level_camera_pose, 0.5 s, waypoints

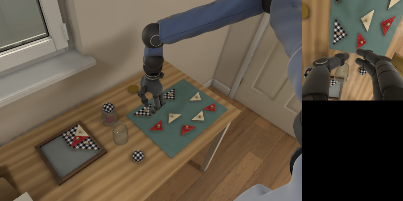R 39 774 697, 1 100 0, 77 -1 -64, 18, tips 0 -21 176, 15 20 178, -15 19 178. Camera 1691, 4 72 69, 100 -6 0
R510693424501600500577499436018t500500500i500500500m500500500

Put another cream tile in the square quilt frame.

R540716437500600500587500451018
